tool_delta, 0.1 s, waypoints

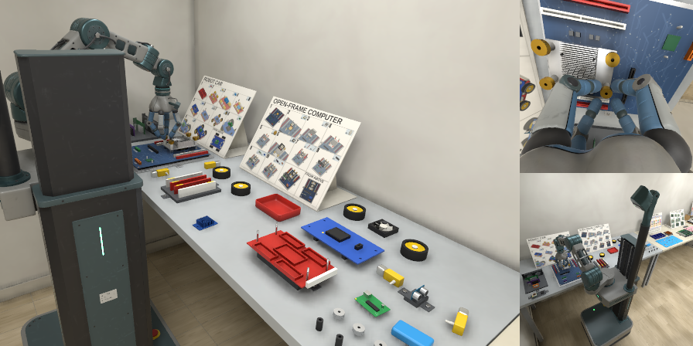R -366 476 1514, 0 100 0, -100 0 -2, 30, tips 0 -25 158, 25 0 157, 0 25 157, -24 0 157. Base. Camera 558, 2 39 92, 100 -5 0

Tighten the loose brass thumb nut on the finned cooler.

R500500504500500457499t500500499i500500500m500500500r500500500 B500500500
